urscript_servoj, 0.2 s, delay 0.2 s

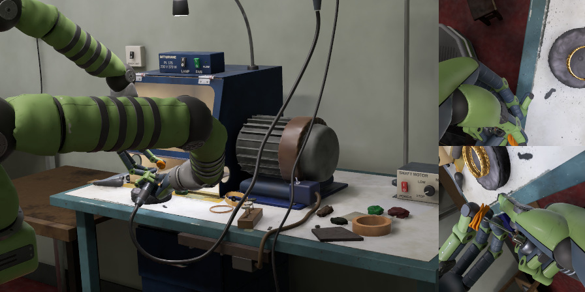R joints 21 86 39 62 13 52 40, 696 76 125, -34 90 28, 32 38 -87, 0, tips 73 112 91, 22 34 57, 5 35 55. L joints -26 63 -27 70 14 51 134, 776 45 132, 42 -55 -72, 50 -53 69, 15, tips 16 -26 146, 23 -56 144, 6 -56 144. Torso joints 492. Camera -623 -1242 565, 78 60 -20, 60 -80 -4
servoj([0.3593, 1.5009, 0.6818, 1.0823, 0.2340, 0.9129, 0.6938]) # right
rq_move(255) # right
set_thumb([0.073, 0.112, 0.091]) # right
set_index([0.022, 0.034, 0.057]) # right
set_middle([0.005, 0.035, 0.055]) # right
servoj([-0.4488, 1.1009, -0.4775, 1.2293, 0.2439, 0.8874, 2.3368]) # left
rq_move(223) # left
set_thumb([0.016, -0.026, 0.146]) # left
set_index([0.023, -0.056, 0.144]) # left
set_middle([0.006, -0.056, 0.144]) # left
set_torso([0.492])

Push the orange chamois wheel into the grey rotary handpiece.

servoj([0.3334, 1.5006, 0.6758, 1.0352, 0.2191, 0.9535, 0.6945]) # right
set_index([0.022, 0.042, 0.056]) # right
set_middle([0.005, 0.037, 0.053]) # right
servoj([-0.4340, 1.1124, -0.4791, 1.1746, 0.2383, 0.9406, 2.3294]) # left
rq_move(255) # left
set_thumb([0.006, -0.036, 0.145]) # left
